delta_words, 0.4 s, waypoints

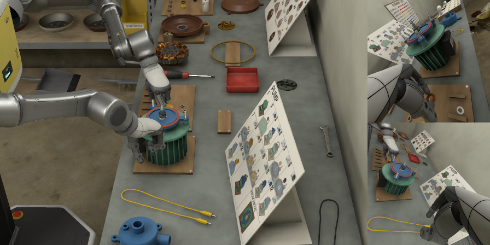R -141 1020 1252, 0 100 0, 75 0 66, 13, tips 15 30 134, 16 71 135, 7 47 81, -11 43 72. L -140 1193 1718, 0 100 0, -54 0 84, 7, tips 17 -35 122, 18 -68 124, 7 -48 68, -11 -46 61. Base. Camera 1246, -2 59 81, 100 4 0

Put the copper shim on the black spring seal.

R right 0 close 1t500500500i500500500m500500499r500500500 L right 10 up 143 near 63 ccw 13 close 7t500494498i501506498m500501500r500500500 B500500500
